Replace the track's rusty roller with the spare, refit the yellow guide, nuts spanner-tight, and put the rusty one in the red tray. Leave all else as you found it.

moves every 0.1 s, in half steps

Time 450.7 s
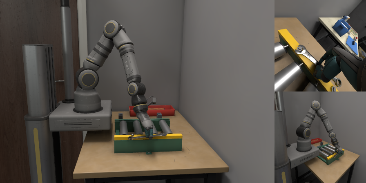C512 R510600471508598520524517404003t515526590i515547591m505537556e471486523

R489494492t500504499i501495498m500500499
R487492492m500500498
R487488492t500505498i501495498
R487482492m500501498
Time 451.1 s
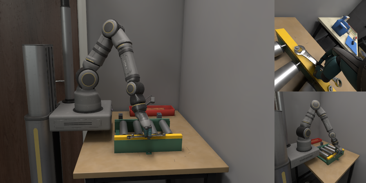C512 R509599470508598520524517405003t515526591i516547591m505537554e469485522

R491476495
R494472497
R498474498
R500480500
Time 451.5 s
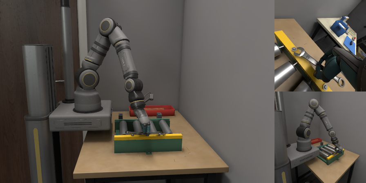C512 R507595469508598520524517405003t514526591i516546591m505538553e466483523

R500486498
hold
hold
hold
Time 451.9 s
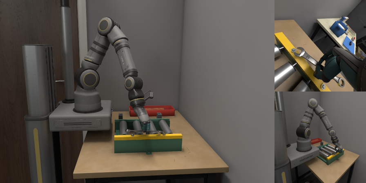C512 R507593469508598520524517405003t514526591i516546591m505538553e464483524

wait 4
R502500498
hold
hold
hold
R504500497502494502500
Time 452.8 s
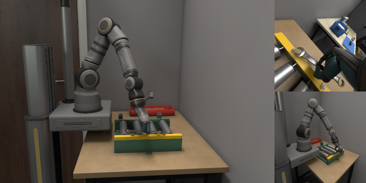C512 R507593469508598520524517405003t514526591i516546591m505538553e464483524

R511498493504484503500
R520494489506470503500t501506497i500497499
R529490482508456503500
R537486477510446503500
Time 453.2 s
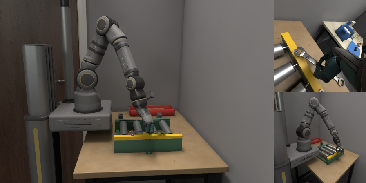C512 R510593468502597524539521410003t514526591i516546591m505538553e463482517

R542484473512440504500
R544482472512438504500
R546482474512436504500
R546484474511436506500
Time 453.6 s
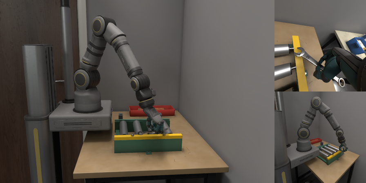C512 R517590464490595528566528430003t514526591i516546591m505538553e461482505

R546488476511436506500
R546490476511438508500
R543494478509438509500
R543496478507438511500
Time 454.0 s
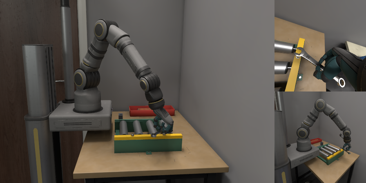C512 R523589460476593528584534458003t514526591i516546591m505538553e464487496

R543500480504438513500
R543502480502438514500
R543506480500438516500
R543508480500438518500
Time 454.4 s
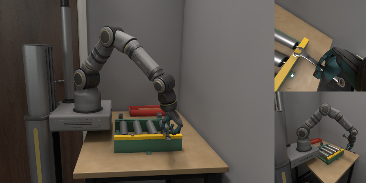C512 R530589456460590518590542489003t514526591i516546591m505538553e471494490

R543510482497440520500
R543510482497440520500
R541512483495440520500
R539510483496440518500
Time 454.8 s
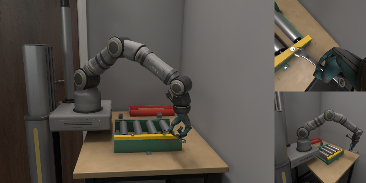C512 R536591453447585501584552518003t514526591i516546591m505538553e480504486

R536510485498444518500
R530508488498454514500
R521506491499466510500
R513502496
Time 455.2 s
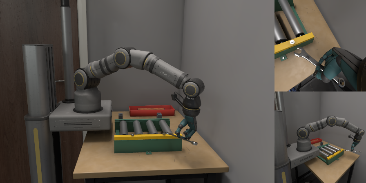C512 R540592450443581486572558537003t514526591i516546591m505538553e486515484

hold
hold
hold
hold
B496501500
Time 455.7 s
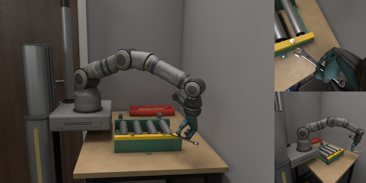C512 R541592450443580484571558539003t514526591i516546591m505538553e487516484

B485504500
B469508500
R494496501500498500500 B455511500
B447514500
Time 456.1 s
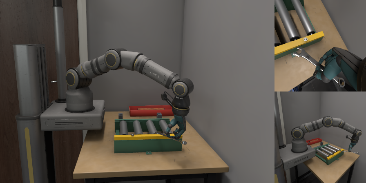C512 R527592452443580484571559539003t514526591i516546591m505538553e476516486

B445514500
B450513500
B460510500
B474507500
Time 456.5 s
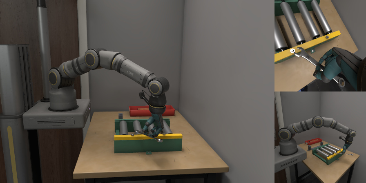C512 R507592456443580484571558539003t514526591i516546591m505538553e455517490

hold
hold
hold
hold
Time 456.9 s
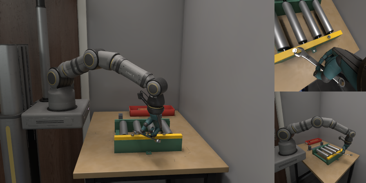C512 R506592456442580484571559539003t514526591i516546591m505538553e452517490

hold
hold
hold
R502502502500498500500
R501506504502496498500
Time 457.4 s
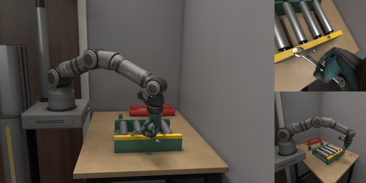C512 R506592456443580484571559540003t514526591i516546591m505538553e452517490

R503510506
R503512506502496498500
R499512506
R497510506
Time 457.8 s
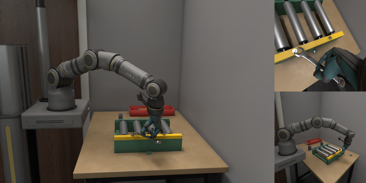C512 R506594457444581484570558542003t514526591i516546591m505538553e453517490

R496508503
R497508504
R498508502
R500508500
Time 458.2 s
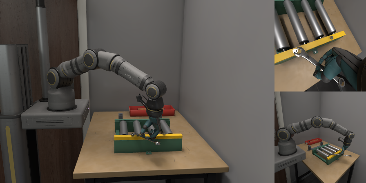C512 R506596458444581483570557542003t514526591i516546591m505538553e452517490

hold
R500502500
hold
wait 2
R498498500503498496500
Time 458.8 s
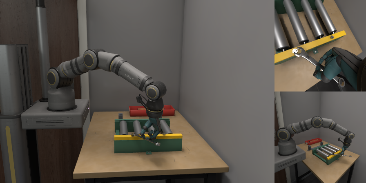C512 R506596458444581483570557542003t514526591i516546591m505538553e453517490

R496500499505498495500
R496500499507498491500
R496500499512498489500
R498500500516496486500
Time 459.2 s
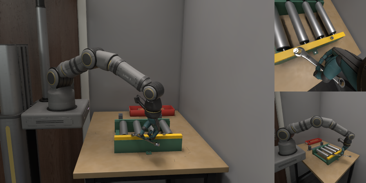C512 R506597458448584486572552545003t514526591i516546591m505538553e451516489

R496502497520496485500
R497502496523498481500
R495504495525500479500
R497504496525500477500
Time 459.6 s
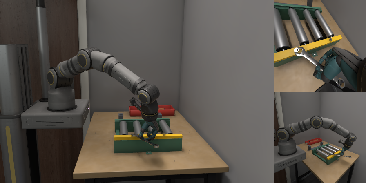C512 R505597457457590497577538552003t515526591i516546591m505538553e448516485

R496504497525498479500
R494504499516502486500
R492502499507506493500
R497500504500502502500
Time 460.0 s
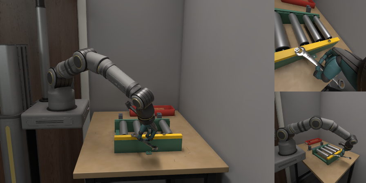C512 R505598457464593505580528553003t515526591i516546591m505538553e444517481

R503500508495494505500
R501500508493498507500
R496502503495506505500
R496500503497502506500
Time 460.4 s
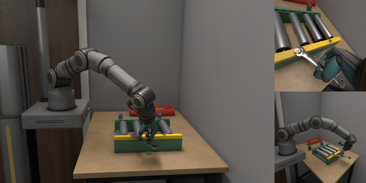C512 R505598458461592502579532553003t515526591i516546591m505538553e445516482

R499502506499494504500
R499502506500496502500
R496504503502502502500
hold
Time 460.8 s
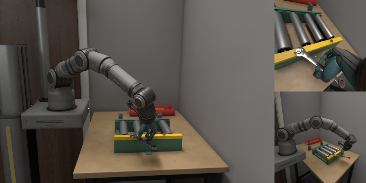C512 R504599459460591502578533554003t515526591i516546591m505538553e446516482

R496502501502502502500
hold
hold
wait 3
R500498502
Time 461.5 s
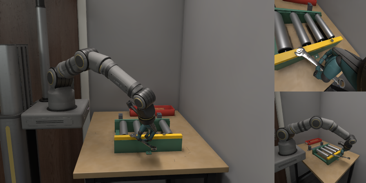C512 R503599459459591503578533553003t514526591i516546591m505538553e446516482

hold
hold
R496496499494504497500t502507496
R492494497491514495500t502508496i501496499
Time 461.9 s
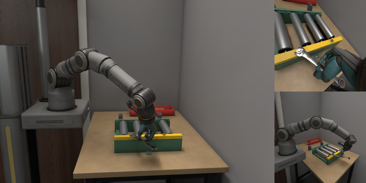C512 R503599459459591503578534553003t514526591i516546591m505538553e445516482

R479494489490534497500
R468496484494556501500
R458498482495570507500
R454498484496576512500t501506497i500496499
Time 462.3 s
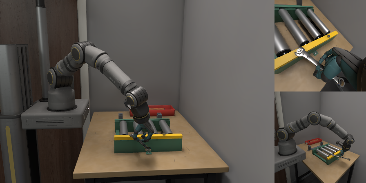C512 R500599457460591508588535531003t515527591i516547592m505538553e442509484

R451498487498578516500t500502499i500499500
R451500491499576520500t500499500i500501500
R454500494502568516500t500497500
R460500499501560510500t500495501i500501499
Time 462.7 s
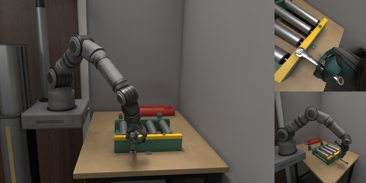C512 R493598456459588523590543498003t515528590i515550593m505538553e439503487

R462500501501554504500t500496500i500500499
R463500505500550502500t500495500i500503499m500500501
R463502507500548502500t500499500i500503498m500499504
R464502509500548502500i499502498m500498506
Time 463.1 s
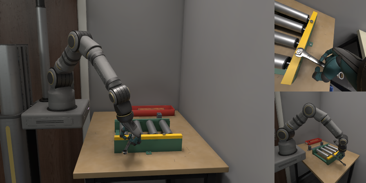C512 R488598457466587535584545469013t515522590i515557592m505538554e437498490

R464502509500548500500t500502500m500499506
R466500512500548500500i499497499m500500505
R466500514502548500500i500495500m500500504
R466500516502550500500i500494500
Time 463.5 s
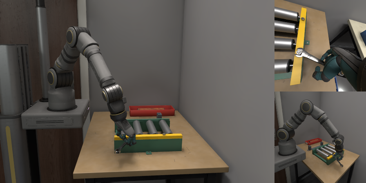C512 R484598459475587542575545451012t515524590i514560591m505536560e434494493

R467502518502550502500i500492499
R467502522500550502500i500491499
R469502524500548502500
R470502526500548500500i501490498
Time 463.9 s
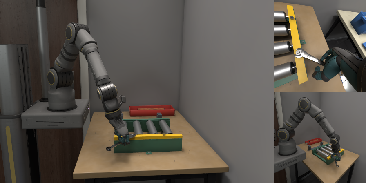C512 R480598461489587548557545431011t515524590i514559592m505536562e433490498

R472502529502548500500i501490498
R471502532502550500500i501489498
R473502535502550502500i501489497
R475502535502546502500i502488497
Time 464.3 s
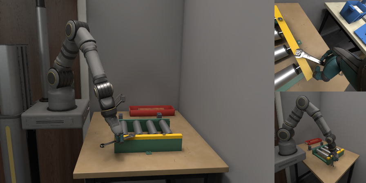C512 R478598465502587549537545419010t515524590i514558592m505536562e431487503

R482504530502534502500
Ri502487496
hold
Ri501486496
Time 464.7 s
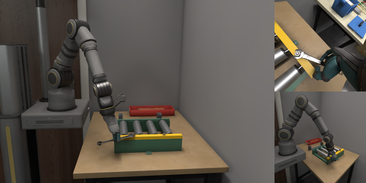C512 R477598467509587548525545414010t515524590i515558592m505536562e431486506

Ri501486496
hold
Ri502486495
R489502519502510500500
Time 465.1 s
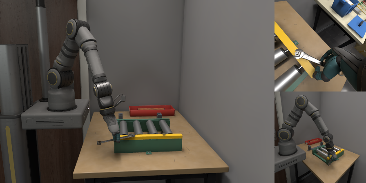C512 R477598467509587548525545414009t515524590i514556592m505536562e431486506

R486502526502520500500
R486502532502530500500
R487502537502534502500
R489502539502536502500
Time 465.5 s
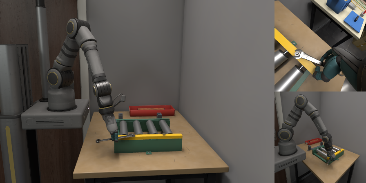C512 R476598469516587547513545412009t515524590i514556592m505536562e431485509

R489502539500536502500
R491502535500528502500
R492504531502518502500
hold
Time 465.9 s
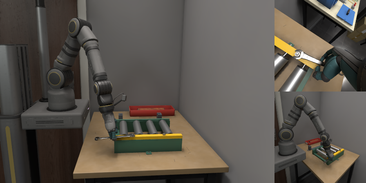C512 R476598471523587543499545411009t515524590i514556592m505536562e432484514

Ri503485494
hold
Ri502485494
R495502520500502500500
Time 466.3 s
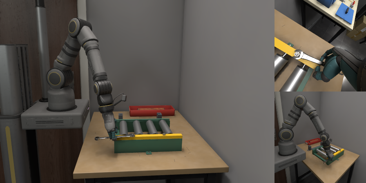C512 R475598472524587543497545411009t515524590i514556592m505536562e432484514

R495502524500508500500
R495502526502512502500
R495502524502510502500i503485494
hold
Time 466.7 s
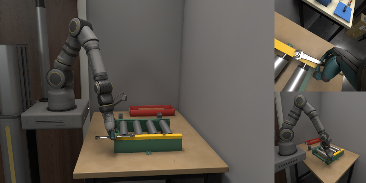C512 R475598473526587542493545411009t515524590i515556592m505536562e432484515

Ri503484494
hold
Ri501484494
hold
R499504510500480502500
R500504500500456502500t500498500i501485494
